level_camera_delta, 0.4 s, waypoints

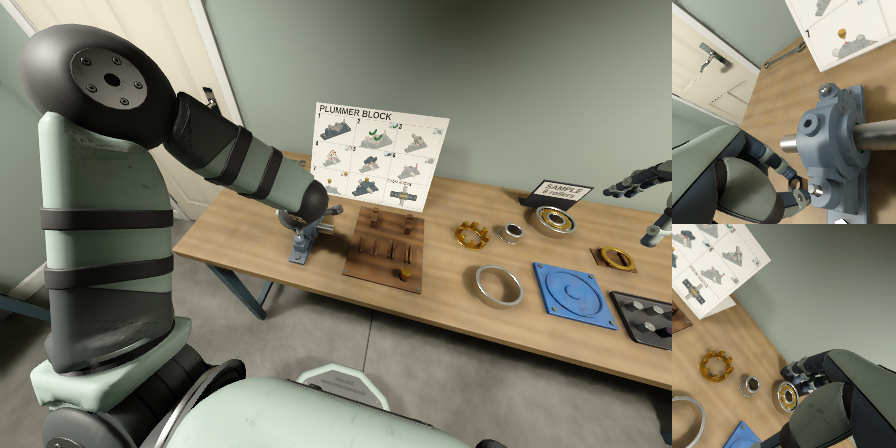R 441 255 220, 0 100 0, 25 0 97, 81, tips 13 -10 103, 18 89 104, 3 90 105, -11 90 102. L -107 484 365, 0 100 -1, 52 -1 -85, 6, tips 13 -26 104, 13 -51 105, 5 -38 53, -8 -36 47. Base. Head 14 52. Camera 598, 0 79 62, 100 0 0

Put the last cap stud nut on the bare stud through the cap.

R500500500500500500500 L502515500500500500494t501490497i502510497m500500500r500500500 B500500500
